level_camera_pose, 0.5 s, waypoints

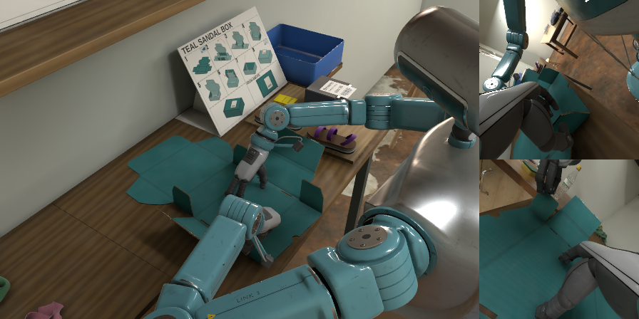R 20 838 894, -2 100 -1, -69 -2 -72, 96, tips 16 -8 122, 21 104 125, 4 107 125. L 35 786 686, -21 96 19, -64 1 -77, 17, tips 17 -25 106, 17 -69 108, 6 -44 74. Base. Camera 853, 0 62 78, 100 1 0
R505709474498600499431498428096t500500500i500500500m500500500 L509697421479596519436501423017t500500500i500500500m500500500 B500500500

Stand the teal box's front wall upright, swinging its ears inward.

R505711474500600500430500428096t499501500i500502500m499499501 L508700422t500501500i499499499m499500500
